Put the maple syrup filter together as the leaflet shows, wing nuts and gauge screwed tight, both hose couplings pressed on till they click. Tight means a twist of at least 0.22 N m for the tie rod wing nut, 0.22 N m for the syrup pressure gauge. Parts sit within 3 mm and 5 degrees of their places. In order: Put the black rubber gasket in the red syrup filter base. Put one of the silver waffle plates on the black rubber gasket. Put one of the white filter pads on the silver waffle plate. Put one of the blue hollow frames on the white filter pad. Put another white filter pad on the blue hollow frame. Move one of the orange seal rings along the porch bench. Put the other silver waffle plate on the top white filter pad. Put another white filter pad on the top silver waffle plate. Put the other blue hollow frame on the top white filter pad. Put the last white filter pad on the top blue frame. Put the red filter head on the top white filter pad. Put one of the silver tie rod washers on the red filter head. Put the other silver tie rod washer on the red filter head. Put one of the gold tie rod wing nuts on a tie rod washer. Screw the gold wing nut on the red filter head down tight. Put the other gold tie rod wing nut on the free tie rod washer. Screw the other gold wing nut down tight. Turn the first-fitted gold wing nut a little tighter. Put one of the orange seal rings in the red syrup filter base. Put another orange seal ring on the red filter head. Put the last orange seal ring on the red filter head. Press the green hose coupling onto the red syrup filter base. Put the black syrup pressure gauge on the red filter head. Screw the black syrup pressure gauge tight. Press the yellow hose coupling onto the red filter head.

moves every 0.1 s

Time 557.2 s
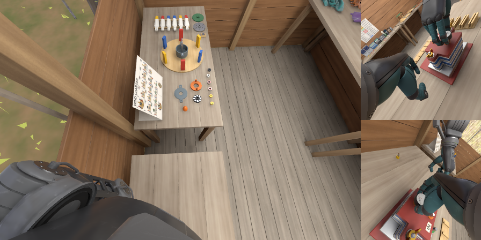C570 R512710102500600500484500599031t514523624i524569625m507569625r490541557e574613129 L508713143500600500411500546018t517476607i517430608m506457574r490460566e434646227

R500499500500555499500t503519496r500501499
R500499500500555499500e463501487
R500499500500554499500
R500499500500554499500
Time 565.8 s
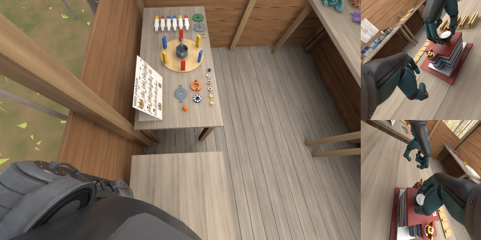C570 R512710102500600501550499586030t514522624i524567625m506568625r490542556e559613123 L508712143500600500411500546018t517476607i517430608m506457574r490460566e434646227

R499500499500554500500e480497493
R499500499500554500500
R498500499499554500500
R498500499499555501500e497492495
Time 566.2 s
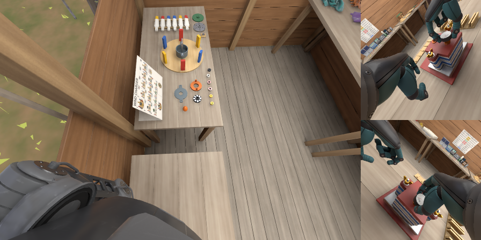C570 R512710102501600500597499526030t515522624i524567625m506568625r490542556e553611120 L508712143500600500411500546018t517476607i517430608m506457574r490460566e434646227

R498500500500555501500
R498500500500553500500t501516496i498492498m500491497r500501500
R498499500500534500500t501507499i499496499m500496499
R498499501500507501500t500499500i500501500m500501500r500499500
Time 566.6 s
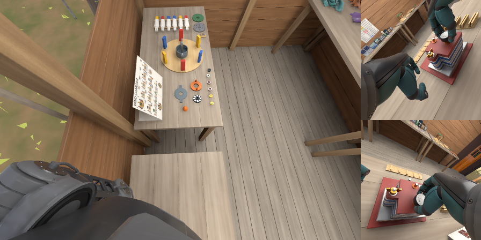C570 R512711102501600500591499459031t515522624i524568625m506568625r490543556e554607118 L508713143500600500411500546018t517476607i517430608m506457574r490460566e434646227

R499499500500478501500t500497500i500502500m500502500r500499500e499507503
R499499501500455500500t500495500i500504500m500504500
R499500501500443500500t500494500i500507500m500508500r500499503
R499500501500441500500t500498500i500507500r500499505e500511507
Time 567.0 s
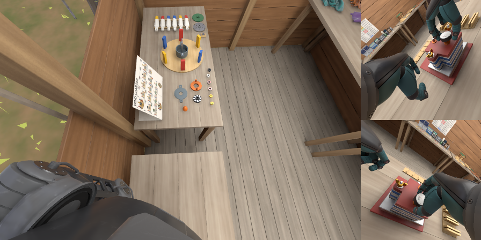C570 R512710102500600500599500511041t515517624i524573626m506573626r490542557e553610120 L508713143500600500411500546018t517476607i517430608m506457574r490460566e434646227

R501500500500441499500i500504500m501504500r500500506
R501500500500441500500m501500500r500499506
R500500499500441500500i499499500r500499505e521506509
R501501500500441500500
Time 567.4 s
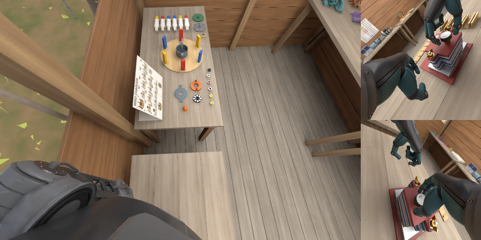C570 R512710102501600500556500583044t515517624i524577626m507576626r490540564e558613123 L508713143500600500411500546018t517476607i517430608m506457574r490460566e434646227

R501501501500441500500
R500500500500442501500e540501517
R500500500500442501500
R500500501500441500500t500502500i500497500m500497500
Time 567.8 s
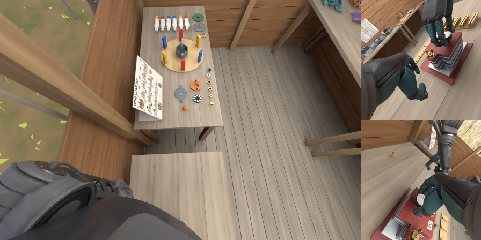C570 R512710102501600501474500597044t515517624i523576626m507576626r490540566e574614130 L508713143500600500411500546018t517476607i517430608m506457574r490460566e434646227

R500500500499441500500t500505500i500494500m500494500e545492525
R500501500499442501500
R500501501499458501500t500504500i500494500m500494500
R500500501500481501500t500499500i500494500m500494500
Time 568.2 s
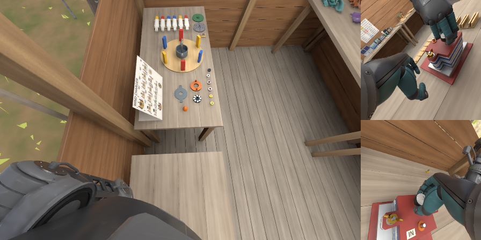C570 R512711102501600501414500551035t515521624i523571626m507570626r490540566e589610138 L509713143500600500411500546018t517476607i517430608m506457574r490460566e434646227

Rt500503499i500497499m500498499
R500500500499500501500t500512498i500495499m500496498r500500498
Rt501520496i499494498m499494497r500500497
Rt501519496i499492498m499492497
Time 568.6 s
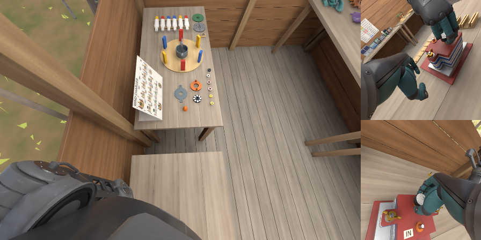C570 R512711102500600501412500547032t515522624i524569626m507569625r490540565e590610139 L508713143500600500411500546018t517476607i517430608m506457574r490460566e434646227

Rt501519496i499490498m500490497r500500497
Rm500490497r500500497
Ri499490497
Rt502519495r500501497
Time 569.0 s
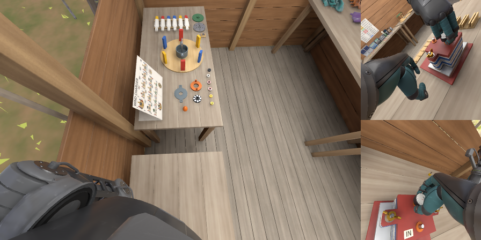C570 R512711102500600500412500547031t515522624i524568626m506568625r490540560e590610139 L508713143500600500411500546018t517476607i517430608m506457574r490460566e434646227

R499500500500507500500
R499500500500526500500
R499500500500544500500r500501498e471511484
R499500500500552500500
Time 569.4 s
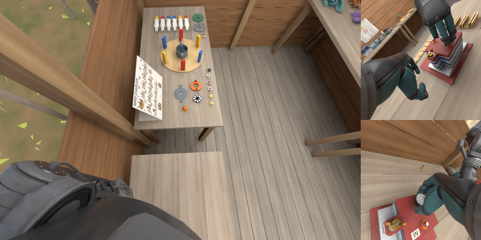C570 R512711102500600500433500574031t514522624i524568625m506568625r490542558e584612135 L508713143500600500411500546018t517476607i517430608m506457574r490460566e434646227

R499500500500554500500
R499500500500555500500i498491498r500501499
R499499500501555500500e458504482
R499499500501554499500
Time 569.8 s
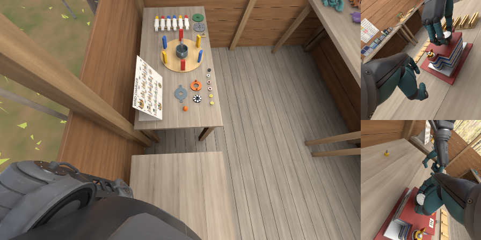C570 R512711102500600500504500600031t514522624i524568625m506568625r490543556e568614127 L508713143500600500411500546018t517476607i517430608m506457574r490460566e434646227

R499500500500554499500
R499500499500554500500
R499499500500554500500e478497492
R499499500500554500500
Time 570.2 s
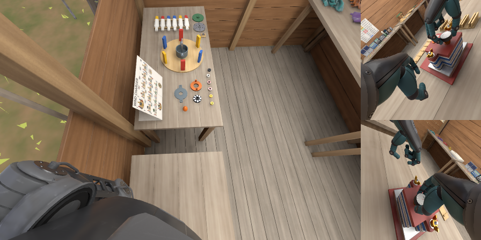C570 R512711102500600500573500568031t514523624i524568625m506569626r490543556e556613122 L508713143500600500411500546018t517476607i517430608m506457574r490460566e434646227

R499500500500555500500
R499499500500555500500e494492494
R499499500500554500500
R499499500500554500500t504519495i498490497
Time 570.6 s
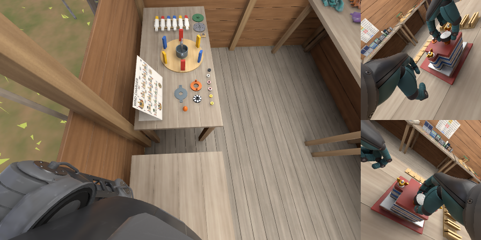C570 R512711102500600500600500497031t514523624i524569625m506569626r490543556e553610120 L508713143500600500411500546018t517476607i517430608m506457574r490460566e434646227

R499499500500546500500t503513498i499493499m500494498e507491495
R499499500500522500500t500503500i500498500m500498500
R499498500500493500500t499498500i500501500m500502500
R500499500500465501500t500496500i500503500m500503500
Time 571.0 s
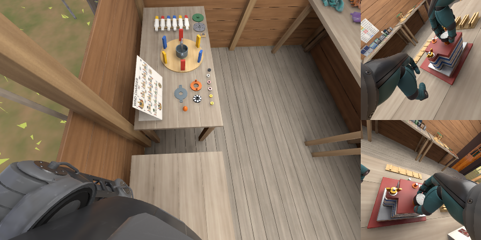C570 R512710102501600500592499460032t515522625i524569626m506569626r490543556e554608118 L508712143500600500411500546018t517476607i517430608m506457574r490460566e434646227

R500500501500448500500t500494499i500507499m500507499r500500501
R500500501500442500500t500495500i500507500r500498505e498512508
R499500500500441500500t500498500i500504500r500497506
R502500500500441500500r500498507
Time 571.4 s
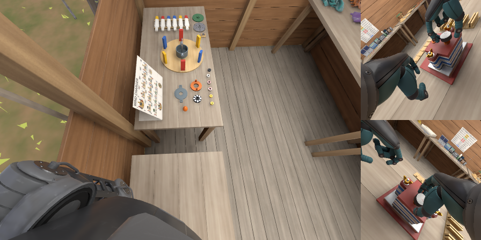C570 R512711102500600500591500542045t515516624i524577626m506576625r490541560e554612121 L508713143500600500411500546018t517476607i517430608m506457574r490460566e434646227

R501500500500441500500t500501500r500499505e517507507
R501500500500441500500
R500501501500442500500r500500502
R500500500500442500500e537503516
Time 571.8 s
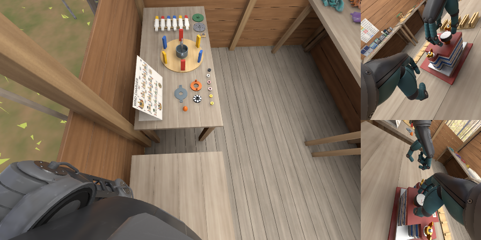C570 R512710102501600500527500596045t515517624i524577626m506577625r490540565e563614125 L508713143500600500411500546018t517476607i517430608m506457574r490460566e434646227

R500500500500441500500
R501500500500441501500
R500500500499441501500t500505500i500494500m500495500
R500501501499441500500e544492526
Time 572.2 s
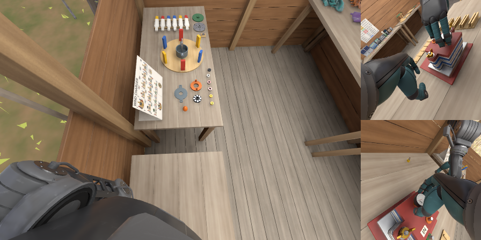C570 R512710102501600500444500583043t515518624i524576626m506576625r490540566e581613133 L508713143500600500411500546018t517476607i517430608m506457574r490460566e434646227

R500501501500448501500i500494500m500495500
R500500501500470501500t500504500i500494500m500495500
R499499500499490501500t500499500i500494500m501495500
Ri500498499m501495500
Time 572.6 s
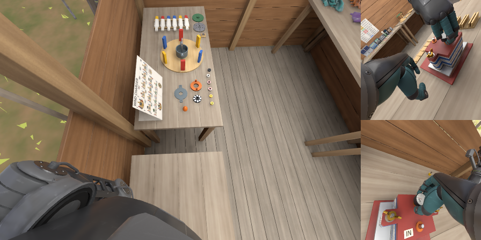C570 R512711102501600501412500547033t515521625i524569626m506570625r490540566e590610139 L508713143500600500411500546018t517476607i517430608m506457574r490460566e434646227

Rt501506499i499497499m500499499
Rt502515497i499495498m500497498r500500497
Rt502518496i499493498m499495497
Rt501514497m500495498r500500497
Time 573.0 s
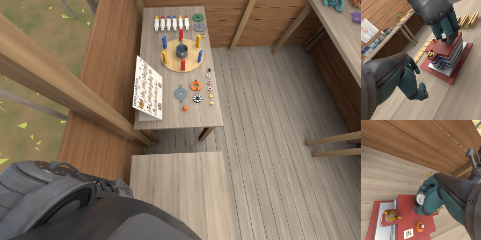C570 R512711102500600501412500547032t515522624i524569625m506569625r490540564e590610139 L508713143500600500411500546018t517476607i517430608m506457574r490460566e434646227

Rm500494498r500500497
Rt501514497i499492498
Rr500500497
R499500501t501515497r500501497
hold
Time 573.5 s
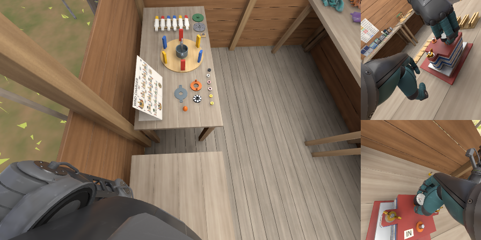C570 R512711102500600500412500547031t515522624i524568625m506569625r490540559e590610139 L508712143500600500411500546018t517476607i517430608m506457574r490460566e434646227

Rm500494498r500501497
Rt502518496i499491498m500493498r500501498
Rt502519495r500501498
Rt502520495i498490498m500492498r500501499
Rt503530490i498486496m499488495
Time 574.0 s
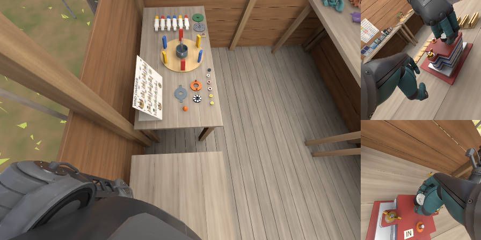C570 R512711102500600500412500547030t515523624i524568625m506568625r490542556e590610139 L508712143500600500411500546018t517476607i517430608m506457574r490460566e434646227

Rt503533489i497484496m499486495r500501500
Ri498484495
Rt503533489m500486495
R500500500500511500500
R500500500500527500500
R499500500500532500500
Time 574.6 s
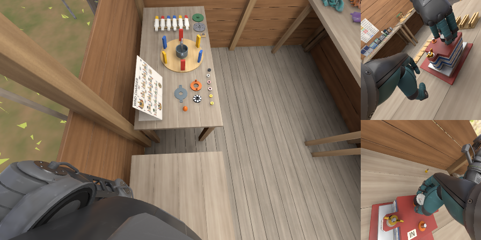C570 R512711102500600500422500562030t514523624i525567625m506568625r490543556e587611137 L508713143500600500411500546018t517476607i517430608m506457574r490460566e434646227

R500500500500528500500
R500500500500524500500t507534488
R500500500501523500500e482506492
R500500500501523500500
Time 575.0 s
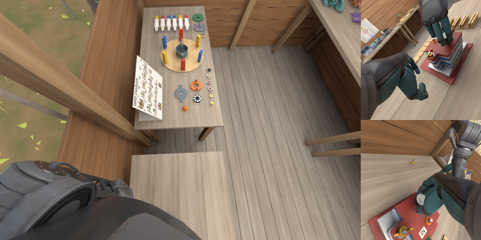C570 R512711102500600500450500587029t512523624i525567625m506568625r490543556e580613133 L508712143500600500411500546018t517476607i517430608m506457574r490460566e434646227

R500500500500523500500
R500500500500523499500
R500500500500523499500t509533488m499484493
R500500500500523500500
